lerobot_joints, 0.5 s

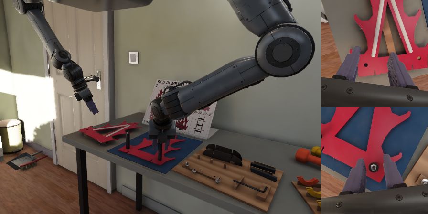R joints 9 42 -92 107 24 -44 -143, 213 -84 65, 40 29 -87, 59 -81 0, 34. L joints 46 79 -121 116 8 -25 -113, 255 354 127, 38 -18 -91, -43 -90 0, 52. Torso joints 652. Base. Camera -415 -477 400, 82 52 -24, 54 -84 4
{"right_j1.pos": 8.7, "right_j2.pos": 42.4, "right_j3.pos": -91.6, "right_j4.pos": 106.7, "right_j5.pos": 23.8, "right_j6.pos": -44.3, "right_j7.pos": -143.2, "right_grip.pos": 36, "left_j1.pos": 46.4, "left_j2.pos": 79.2, "left_j3.pos": -120.6, "left_j4.pos": 115.7, "left_j5.pos": 8.2, "left_j6.pos": -24.9, "left_j7.pos": -112.7, "left_grip.pos": 55, "t1.pos": 652.0, "forward.pos": 0.0, "left.pos": 0.0, "turn_left.pos": 0.0}

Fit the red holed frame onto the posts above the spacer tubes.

{"right_j1.pos": 8.1, "right_j2.pos": 48.3, "right_j3.pos": -93.0, "right_j4.pos": 116.8, "right_j5.pos": 27.5, "right_j6.pos": -48.8, "right_j7.pos": -147.1, "right_grip.pos": 36, "left_j1.pos": 42.3, "left_j2.pos": 69.7, "left_j3.pos": -120.1, "left_j4.pos": 104.9, "left_j5.pos": 11.5, "left_j6.pos": -23.2, "left_j7.pos": -109.7, "left_grip.pos": 56, "t1.pos": 652.0, "forward.pos": 0.0, "left.pos": 0.0, "turn_left.pos": 0.0}
